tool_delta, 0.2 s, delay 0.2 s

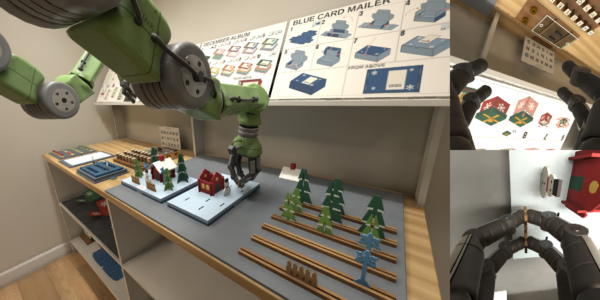R 46 279 624, -11 99 7, -80 -13 58, 0, tips 19 -5 145, 18 7 146, -18 6 145, -18 -5 145. L -359 3 951, 16 77 62, -99 12 11, 85, tips 18 50 147, 18 -51 146, -18 -51 146, -18 51 146. Base. Camera 348, -1 27 96, 100 5 0

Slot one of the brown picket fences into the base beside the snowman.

R500499504500499501500t500528480i500457465m500459467r500540468 L500500499500500500499t500499500i500500500m500500500r500500500 B500500500
